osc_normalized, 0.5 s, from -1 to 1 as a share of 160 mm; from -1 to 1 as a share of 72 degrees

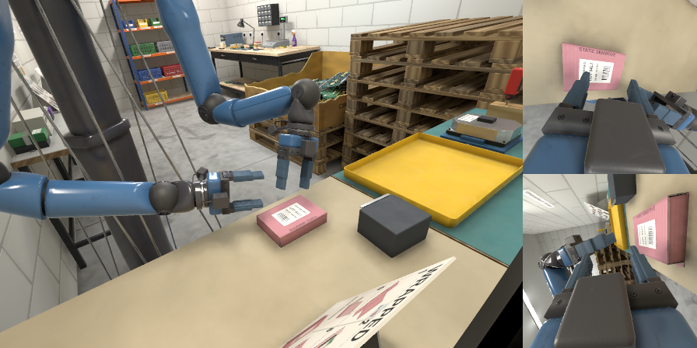R 359 -34 138, 86 49 -13, -9 -10 -99, 70. L 439 12 133, -8 -42 -91, -61 -70 38, 70. Base. Camera 558 -558 504, -29 82 -50, 95 28 -9

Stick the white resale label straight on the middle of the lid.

done
